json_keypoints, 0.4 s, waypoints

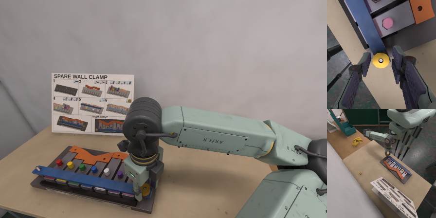R 423 145 79, -1 7 -100, 96 -29 -3, 40. Base. Camera 241 28 482, 80 27 -54, 32 -95 0
{"arm": {"points": [424.1, 137.1, 199.2, 394.7, 154.1, 80.3, 451.7, 136.8, 78.7]}, "base": [0.0, 0.0, 0.000]}

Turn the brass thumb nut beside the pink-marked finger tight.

{"arm": {"points": [424.6, 137.4, 198.9, 398.2, 129.2, 78.4, 448.0, 161.9, 80.0]}, "base": [0.1, -0.5, 0.000]}
